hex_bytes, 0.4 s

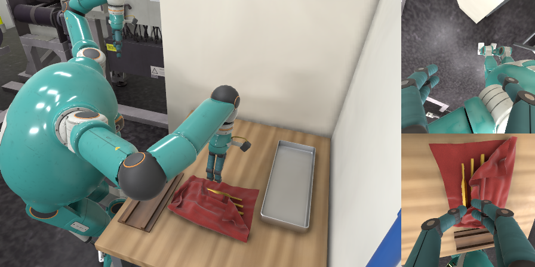R 54 617 623, -5 99 -14, -35 -15 -93, 7, tips 0 -11 145, 12 13 149, -12 13 149. L -345 482 1230, -9 99 -3, 25 -1 -97, 106, tips 0 62 145, 12 -61 146, -12 -61 146. Base. Camera 1583, 1 60 80, 100 -1 0

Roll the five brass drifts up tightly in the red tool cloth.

7FA65A9636837F77FCFFF8008577DA8007B07E48007B17E480080080080080080026F800800800800800800800800800800800800
